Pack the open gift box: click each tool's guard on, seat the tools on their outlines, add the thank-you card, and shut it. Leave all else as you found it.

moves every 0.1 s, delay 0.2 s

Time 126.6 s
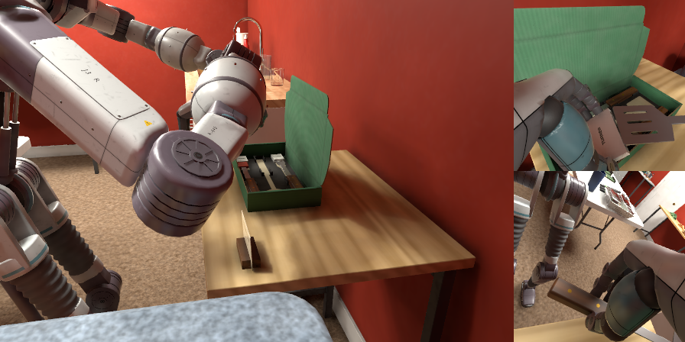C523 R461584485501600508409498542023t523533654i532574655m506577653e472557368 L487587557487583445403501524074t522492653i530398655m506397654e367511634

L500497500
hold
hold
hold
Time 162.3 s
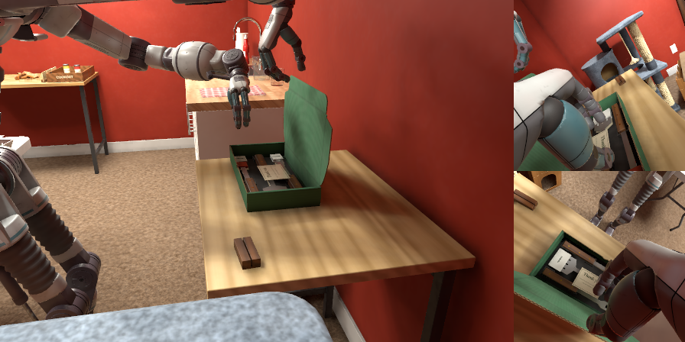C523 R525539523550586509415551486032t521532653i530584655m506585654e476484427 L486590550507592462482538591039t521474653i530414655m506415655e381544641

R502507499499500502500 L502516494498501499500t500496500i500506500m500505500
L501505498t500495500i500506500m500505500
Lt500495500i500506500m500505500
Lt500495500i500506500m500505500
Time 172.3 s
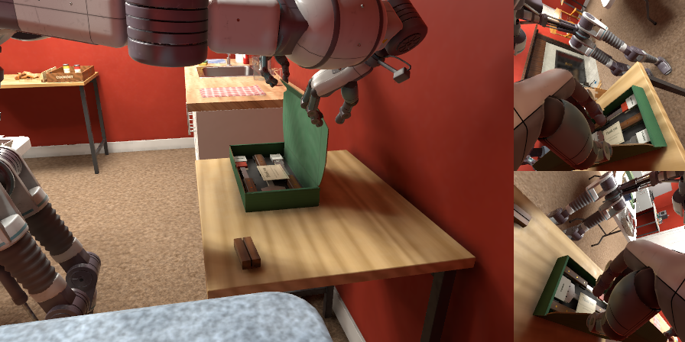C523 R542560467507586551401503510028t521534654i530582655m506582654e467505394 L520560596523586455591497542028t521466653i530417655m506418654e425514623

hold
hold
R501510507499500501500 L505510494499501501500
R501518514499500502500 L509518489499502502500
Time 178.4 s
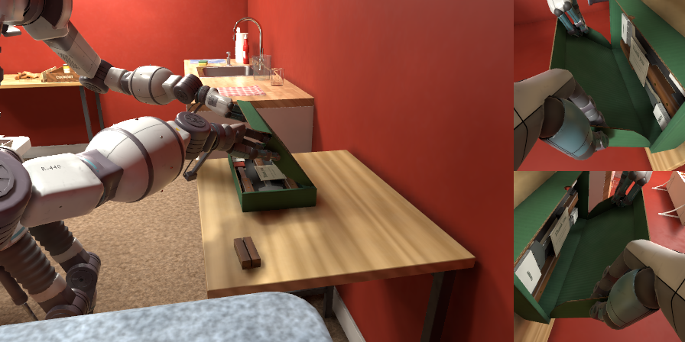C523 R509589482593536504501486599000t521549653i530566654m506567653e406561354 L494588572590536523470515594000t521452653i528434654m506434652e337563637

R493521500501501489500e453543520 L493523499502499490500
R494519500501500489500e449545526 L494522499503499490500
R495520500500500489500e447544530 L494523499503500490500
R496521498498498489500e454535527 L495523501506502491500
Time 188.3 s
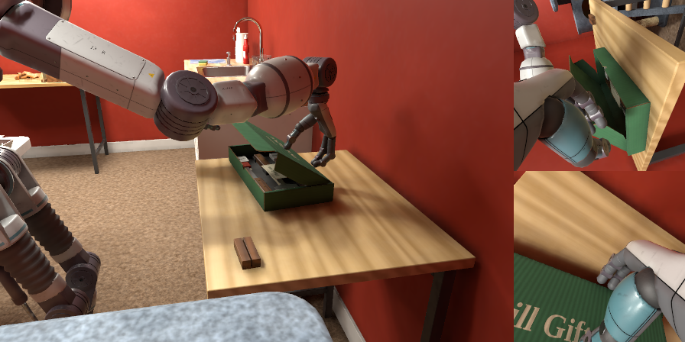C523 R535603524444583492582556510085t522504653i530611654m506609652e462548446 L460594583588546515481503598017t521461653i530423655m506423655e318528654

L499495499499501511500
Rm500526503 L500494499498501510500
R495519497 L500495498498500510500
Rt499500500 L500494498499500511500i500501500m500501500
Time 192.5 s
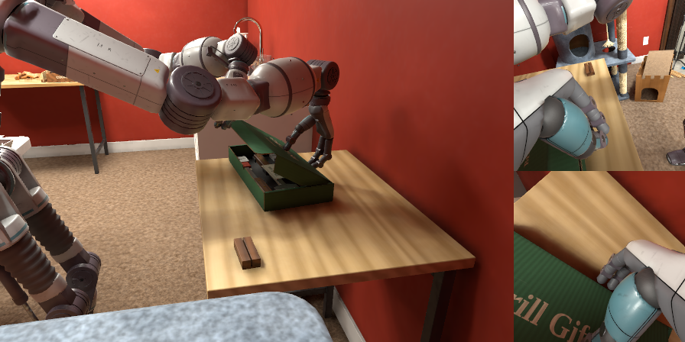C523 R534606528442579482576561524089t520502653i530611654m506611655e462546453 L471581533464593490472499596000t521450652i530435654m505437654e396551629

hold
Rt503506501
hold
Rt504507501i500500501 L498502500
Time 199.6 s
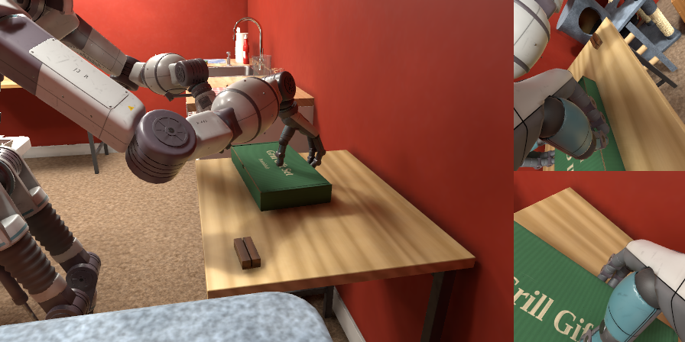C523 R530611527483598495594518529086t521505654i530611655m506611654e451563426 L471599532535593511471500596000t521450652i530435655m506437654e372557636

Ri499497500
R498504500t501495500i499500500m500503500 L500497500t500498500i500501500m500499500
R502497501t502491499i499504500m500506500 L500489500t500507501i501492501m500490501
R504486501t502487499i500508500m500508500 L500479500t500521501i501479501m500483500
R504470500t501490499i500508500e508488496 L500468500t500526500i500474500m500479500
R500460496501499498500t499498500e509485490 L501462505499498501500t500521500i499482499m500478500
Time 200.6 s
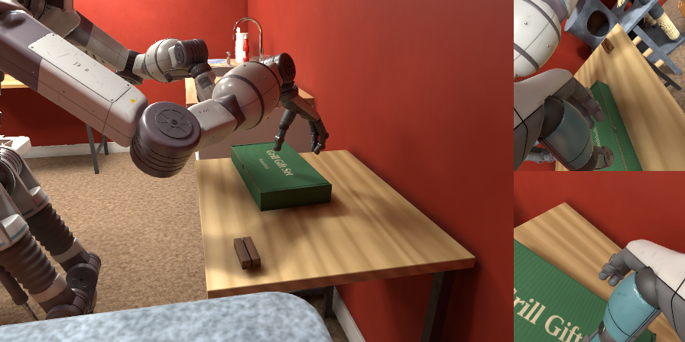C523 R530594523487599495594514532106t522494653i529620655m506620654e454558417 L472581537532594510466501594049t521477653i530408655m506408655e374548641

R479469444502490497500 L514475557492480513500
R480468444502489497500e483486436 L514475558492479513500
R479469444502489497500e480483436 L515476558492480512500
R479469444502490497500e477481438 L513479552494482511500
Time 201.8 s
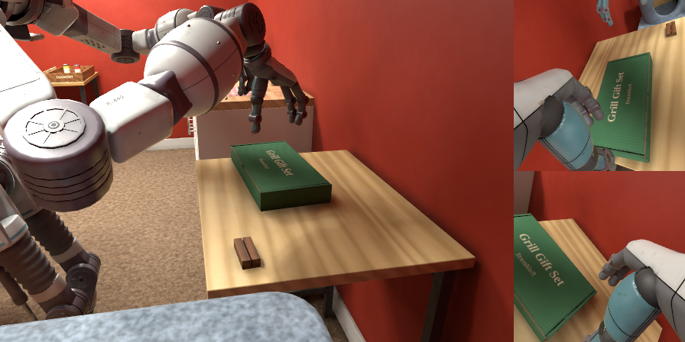C523 R511564476501600500579499561104t521496653i529620655m506620654e435545365 L481563576500600500426500567050t521477654i530407655m506407655e368533650

R499500498 L499500498
R499500498
hold
hold
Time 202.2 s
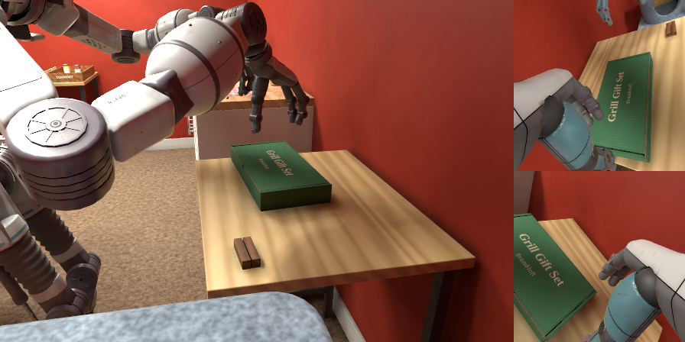C523 R511564475501600500579499561104t521496653i529620655m506620654e435545365 L481563575500600500426500567050t521477654i530407655m506407655e368533650

hold
hold
hold
hold
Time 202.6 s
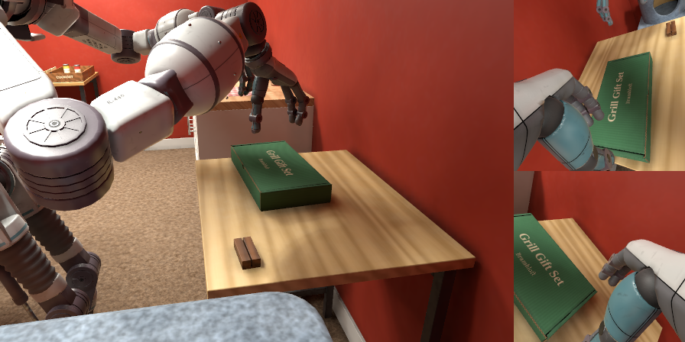C523 R511564475501600500579499561104t521496653i529620655m506620654e435545365 L481563575500600500426500567050t521477654i530407655m506407655e368533650

hold
hold
hold
hold
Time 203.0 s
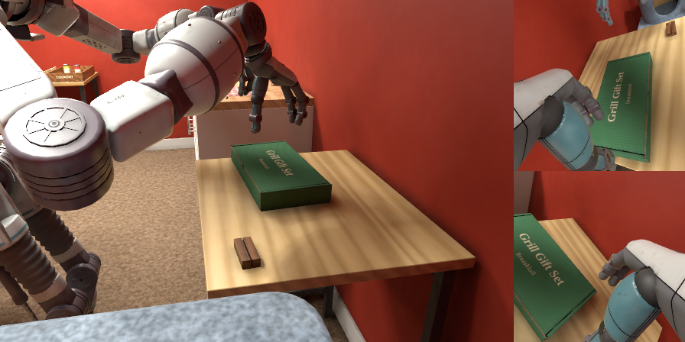C523 R511564475501600500579499561104t521496653i529620655m506620654e435545365 L481563575500600500426500567050t521477654i530407655m506407655e368533650

hold
hold
hold
hold
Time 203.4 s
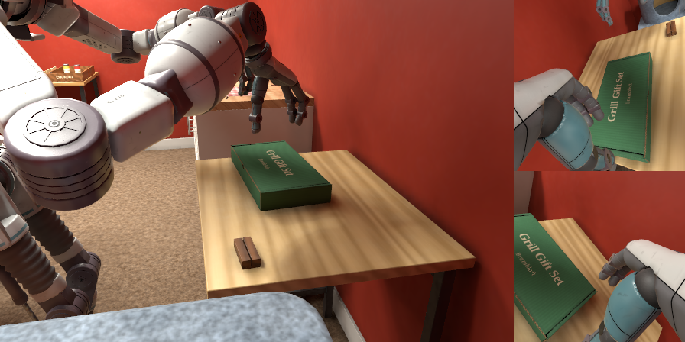C523 R511564475501600500579499561104t521496653i529620655m506620654e435545365 L481563575500600500426500567050t521477654i530407655m506407655e368533650

done
